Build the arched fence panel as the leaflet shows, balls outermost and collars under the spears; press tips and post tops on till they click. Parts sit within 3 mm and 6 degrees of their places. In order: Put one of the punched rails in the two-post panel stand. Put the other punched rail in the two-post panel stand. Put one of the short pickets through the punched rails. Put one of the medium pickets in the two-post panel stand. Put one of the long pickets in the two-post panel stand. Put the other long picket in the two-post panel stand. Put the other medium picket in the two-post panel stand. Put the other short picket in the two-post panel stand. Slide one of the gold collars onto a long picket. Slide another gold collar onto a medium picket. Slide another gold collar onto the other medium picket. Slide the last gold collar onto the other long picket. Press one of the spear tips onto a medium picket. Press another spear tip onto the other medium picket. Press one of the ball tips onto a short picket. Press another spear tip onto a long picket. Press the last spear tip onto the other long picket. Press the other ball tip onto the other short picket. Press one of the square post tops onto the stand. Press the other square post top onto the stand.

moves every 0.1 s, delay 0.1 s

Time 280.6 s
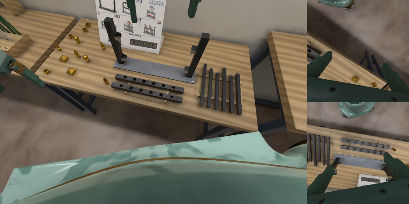C565 R508538323500600500401500484110e579489311 L400581304500600499401500485110e367530241 E492565

R500524502499500500500e501526509 L500525500499500500500e498530503
R500527501e501528510 L500528501e498532502
R500526499e501527510 L500526500e498530501
R500522498e501524509 L500522499e498527501
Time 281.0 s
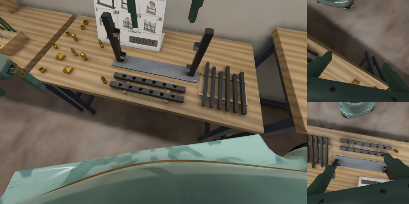C565 R508539320500600499401500484110e580491311 L401583301500600498401499485110e367533238 E492565

R500518498e501521507 L500518499e498524500
R501512498e500518506 L500512499e498522500
R501504498501500500500e500510503 L500504499501500500500e499514500
hold
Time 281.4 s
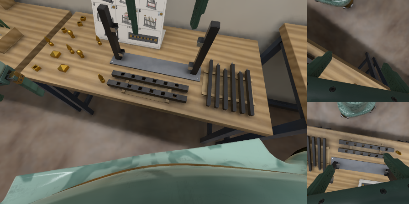C565 R509539315500600499401500484110e581492310 L401582297500600499401499485110e367535235 E492565

L501499498
hold
hold
hold
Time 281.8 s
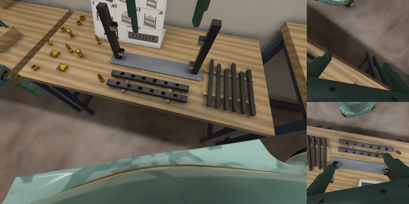C565 R509537315500600500401500484110e581491310 L401581296499600500401499485110e367535234 E492565

R500500499
R498500497499501501500
R497500495497502502500e501499499
R495500493496503503500e501498498
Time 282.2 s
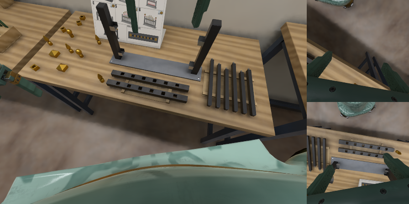C565 R509538314500600500401500484110e581491310 L401581296499600499401499485110e367535234 E492565

R494499491495504504500e502498498
R492499489494505506500e503497497
R490499487493506507500e503497497
R487498484491508508500e503497497
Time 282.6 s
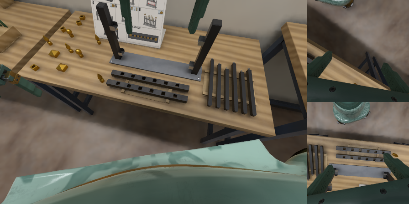C565 R506537311494600493401493490110e582490309 L401581296499600500401499485110e367535234 E492565

R485496482489510508500e503497497
R483493481487512509500e504497497
R481491479485513510500e505497496
R479488479483516511500e506496495
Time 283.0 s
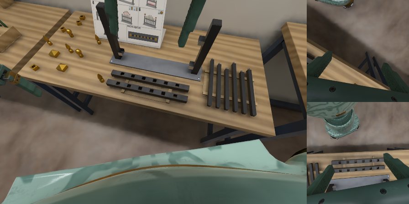C565 R500536303481596479402482506110e583489308 L401581296499600499401499485110e367535234 E492565

R477484479481519511500e506496495
R475479480479521512500e507496495
R473475483476524512500e507497495
R471471488473526512500e507496494
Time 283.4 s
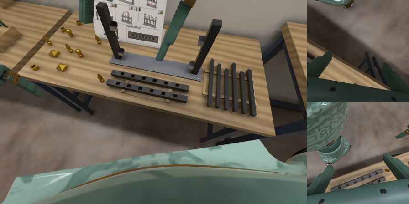C565 R490530294459584463411473537110e585486306 L401581296499600499401499485110e367535234 E492565

R471467494471529511500e507496494
R471463501468531510500e507495493
R473461509465533510500e508496493
R475461519463535510500e509497493
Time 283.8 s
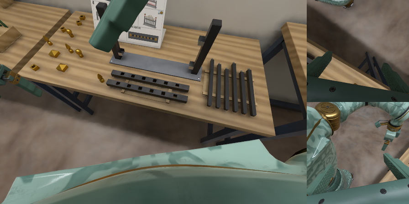C565 R478517291432558456439487578110e587484303 L401581296499600499401499485110e367535234 E492565

R480462529461537509500e509497493
R485465539459538509500e509496492
R492470548457539509500e509496492
R500478555455540508500e509497492
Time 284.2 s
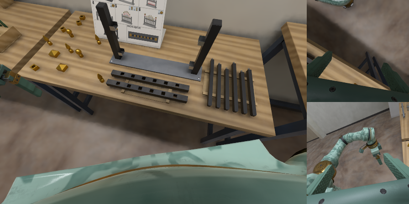C565 R469501302407528475485534593110e590482299 L401581296499600500401499485110e367535234 E492565

R507485558453540509500e509498493
R512491559452539510500
R514498560451538511500
R513505560452538512500
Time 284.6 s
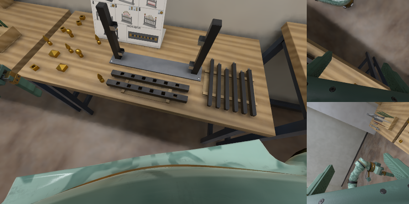C565 R470494326402515517521585547110e593480297 L401581296499600499401499485110e367535234 E492565

R513515557454538511500e490511516
R513525550457536508500e486513519
R514534540460534505500e484515520
R516540529461531503500e483516519
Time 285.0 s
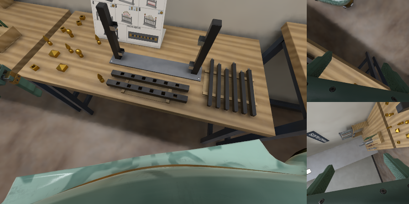C565 R475500350419526553513595473110e589485302 L401581296499600500401499485110e367535234 E492565

R517544517462529501500e484517518
R517545506463527498500e484517517
R517545497465525496500e484516515
R516542489467522494500e483518515
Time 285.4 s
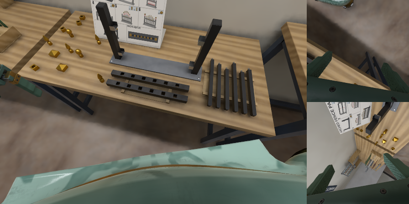C565 R482518358444558559490566425110e583492310 L401581296499600500401499485110e367535234 E492565

R516538484470518492500e485519514
R515534481473515491500e485517512
R513529480476511490500e485517511
R511525481479507489500e484519511
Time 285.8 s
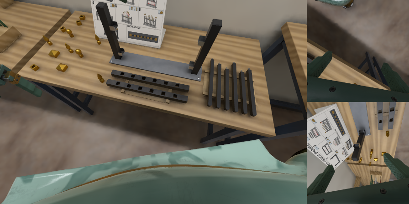C565 R489534353466585539472531409110e577499315 L401581296499600499401499485110e367535234 E492565

R510523485483504488500e483520510
R509521488486501489500e485519509
R507517490489499490500e485519508
R506515492491498491500e485518507
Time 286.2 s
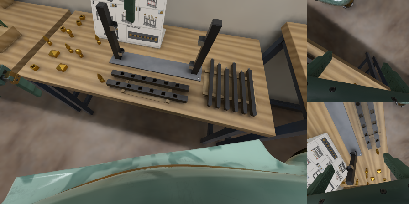C565 R493544346483597518469512406110e571507319 L401581296499600499401499485110e367535234 E492565

R505513494492497492500e485516506
R504512495493497493500e489514504
R503510496494497494500e490512503
R503507497496498495500e493510502
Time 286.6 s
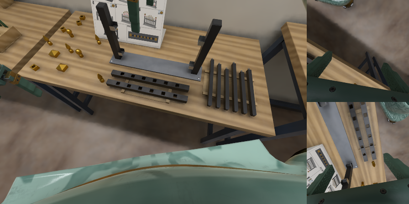C565 R495550344494600506473504404110e566514322 L401581296499600499401499485110e367535234 E492565

R502506498497498497500e494508502
R501504499498498498500e496506501
R501502499e497503501
R501500498499500499500e499501500
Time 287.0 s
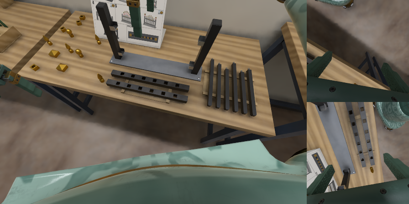C565 R496553343499600500476500403110e563518323 L401581296499600499401499485110e367535234 E492565

R501500499
R500499500500500500500
hold
hold
hold
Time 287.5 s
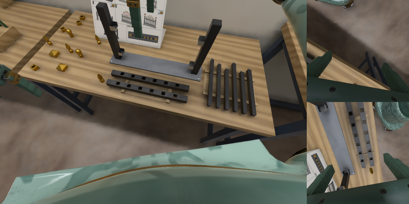C565 R496553343500600500477500403110e563518323 L401581296499600499401499485110e367535234 E492565

hold
R501499499
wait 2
R500500499
E497488
E492461
E485429
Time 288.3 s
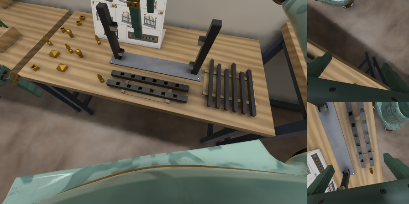C564 R496553343500600500477500403110e563518323 L401581296499600499401499485110e367535233 E492564

E480406
E479402
E483421
hold
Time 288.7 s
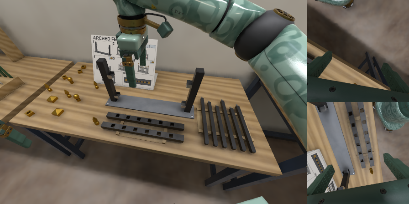C545 R489557337500600500484500401110e557523321 L398585283499600499402499478110e368540218 E488545

hold
hold
hold
hold
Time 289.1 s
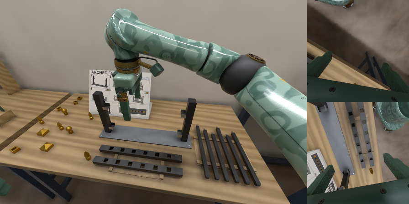C536 R486560334500600500487500401110e554525321 L396588277499600499403499475110e368543212 E486536

hold
hold
R500515499500500500460 L505499503503505499500
R501532499500500500460 L510499507507510497500
R501545500500500500460 L514500510510513496500
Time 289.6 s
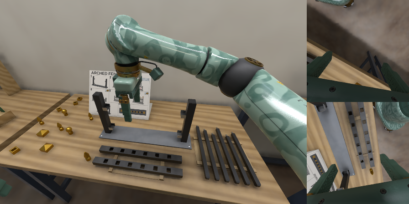C536 R485565334500600500487500401080e554527321 L397588278501600502402501479110e368543212 E486536

R501549500500500500476 L516500511511514496500
R500551499e502541501 L516499512512515496500
R500551499e502543499 L516499511512516496500
R500552499501500500500e502541496 L517499511512516496500
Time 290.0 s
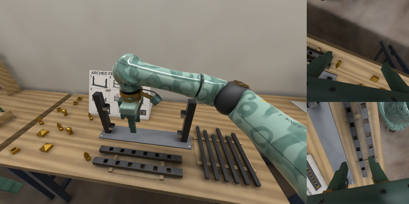C536 R486585334500600499487499401046e556542322 L404588283508598517400508501110e368543209 E486536

R501552499e502539494 L517499511512515496500
R501552499e501538492 L517498511511515496500
R500551499e501537491 L517499511511515496500
R500546499e500532490 L517499511512516496500
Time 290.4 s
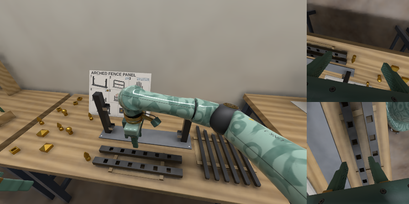C536 R486608334500600500487500401046e556559320 L411588288519594529404512525110e368543207 E486536

R501538499 L517498510512515496500
R501522499 L517498510512515496500
L517498510512515496500
L517498510511516496500
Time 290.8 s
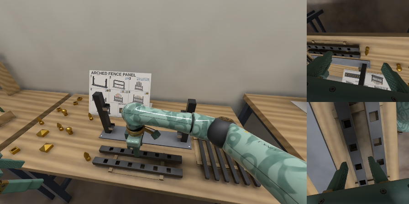C536 R486621334500600500487500401046e556570316 L418588293532586539413510548110e368543207 E486536

L517498509511516496500
L517498509512515496500
L517498509512515496500
L516498508510514496500
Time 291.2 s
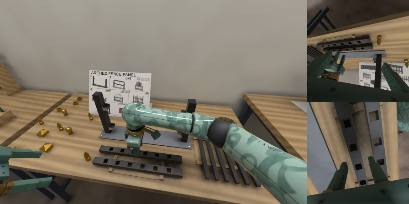C536 R486621334500600500487500401046e556570316 L425587297546577544427505568110e369545208 E486536

L513498507508511496500
L507499504505506498500
L503499501
L501499499501501500500
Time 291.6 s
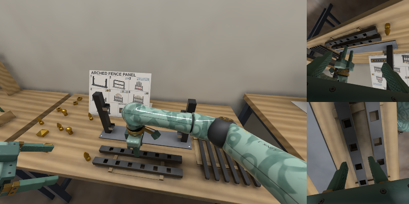C536 R486621334500600500487500401046e556570316 L429587300555571544437501578110e369547210 E486536

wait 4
L501500499
hold
L501499499
hold
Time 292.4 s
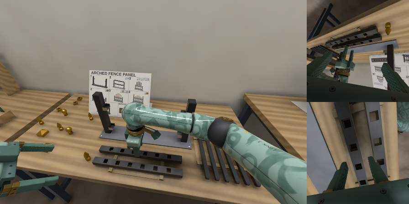C536 R486621334500600500487500401046e556570316 L430587299555571544438500578110e369547210 E486536

hold
L500500499
R500504500
R501513502500499500500
R501519503
R501521502
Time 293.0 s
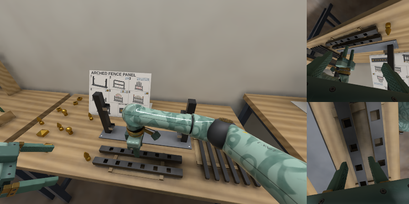C536 R486623334500600500487500401046e556571316 L430587299555571544438500578110e369547210 E486536

R501520501
R500519499
R500514499
R500507499
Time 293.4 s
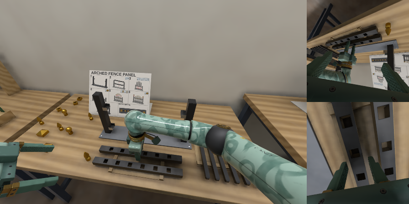C536 R486632335500600500488500401046e555576313 L430587299555571544438500578110e369547210 E486536

hold
hold
R500499500501500501460
R500499500500500501460
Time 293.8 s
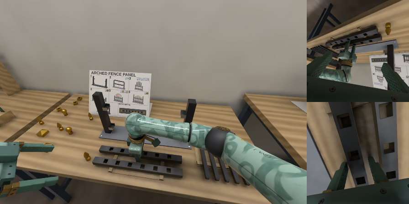C536 R486634335500600500488500401046e555577313 L430587299555571544438500578110e369547210 E486536

R500499500500500500473
hold
R500497499
R500488499
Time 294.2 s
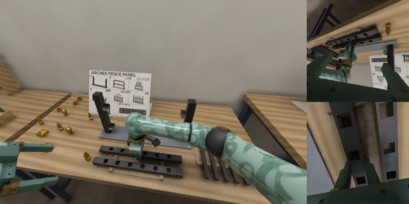C536 R486634335499600501488501401027e555577313 L430587299555571544438500578110e369547210 E486536

R500478500
R500472500
R501473500
R500482500
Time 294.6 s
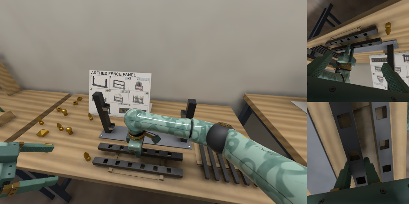C536 R486627335500600501488501401027e556573315 L430587299555571544438500578110e369547210 E486536

R500492500
hold
hold
R501492510500500504500
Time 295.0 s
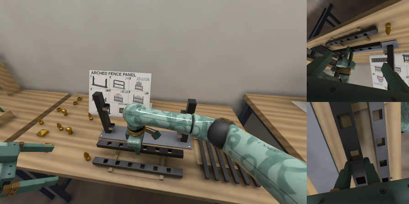C536 R486623335500600501488500401027e556571316 L430587299555571544438500578110e369547210 E486536

R502484521501500507500
R504478530501500510500
R504476533502501511500
R503477531502501510500
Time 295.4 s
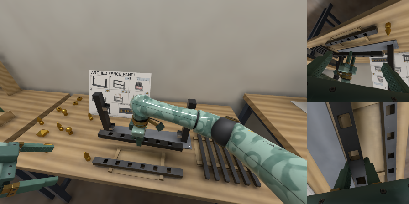C536 R487616344488599501488500401027e559569317 L430587299555571544438500578110e369547210 E486536

R503481525502501508500
R502488514501500505500
R501495505
hold
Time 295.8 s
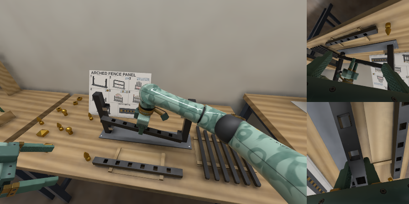C536 R487610353479598503488500401027e562567317 L430587299555571544438500578110e369547210 E486536

hold
R501497505
R502495511500500501500
R503495515
